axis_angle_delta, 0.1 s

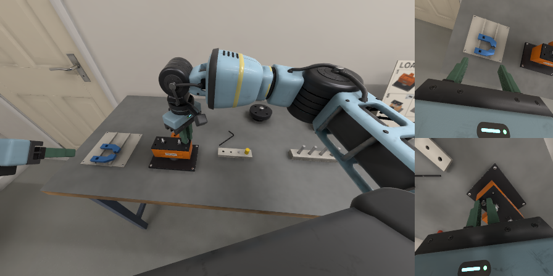R 525 -28 98, 0 0 -100, -64 77 0, 13. L 497 313 158, 57 -15 -81, -26 -97 -1, 66. Base. Head -14 47. Camera 193 -19 446, 66 -16 -73, -24 -97 0

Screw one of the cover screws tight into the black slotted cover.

right position: 0.0 0.0 0.0; rotation: 0.00 0.00 1.00 11.0
head: 0.1 -0.1
